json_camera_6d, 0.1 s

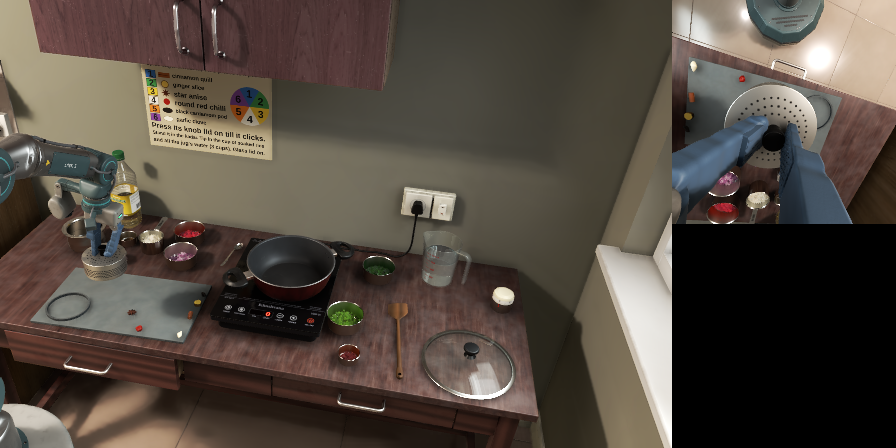R -613 66 1494, -20 81 55, -97 -26 3, 20. Base. Camera 1142, 5 -84 -54
{"arm": {"position": [-0.613, 0.066, 1.494], "rotation": [-0.169, 0.527, -0.833, -0.966, -0.256, 0.033], "gripper": 0.020}, "base": [0.000, 0.000, 0.000]}

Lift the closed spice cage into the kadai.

{"arm": {"position": [-0.555, 0.077, 1.484], "rotation": [-0.169, 0.526, -0.833, -0.967, -0.251, 0.038], "gripper": 0.008}, "base": [0.000, 0.000, 0.000]}
